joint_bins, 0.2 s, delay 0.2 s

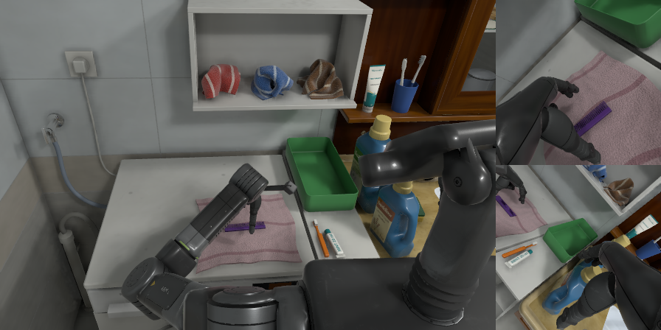R joints 68 67 -39 133 76 -80 34, 400 -219 242, 13 6 -99, 89 43 15, 96, tips 15 -12 123, 21 106 124, 4 106 125, -13 107 122, -28 104 102. L joints 48 34 -42 107 32 -89 41, 526 171 61, 0 0 -100, -100 5 0, 96, tips 16 12 123, 24 -106 124, 6 -106 125, -10 -40 66, -21 -39 60. Torso joints 293. Base. Camera -252 249 786, 81 -7 -58, -6 -100 3

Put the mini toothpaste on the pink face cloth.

128 128 128 128 128 128 128 255 128 128 128 128 128 128 128 128 128 128 128 128 128 128 128 129 126 126 129 133 131 119 188 128 123 128 128 133 128 128 134 128 128 128 128 128 128 128 128 128 128 128
